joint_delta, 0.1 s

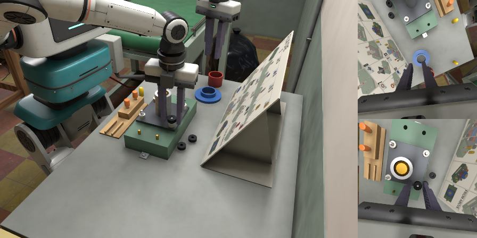R joints 119 7 -123 82 -54 69 133, 481 -22 92, 0 0 -100, 96 29 0, 35. L joints 122 45 -108 94 -67 93 -52, 470 239 189, 0 -1 -100, -99 15 0, 28. Torso joints 329. Base. Camera 836 -555 577, -42 68 -61, 84 54 2

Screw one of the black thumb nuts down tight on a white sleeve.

R472516541497458528252500
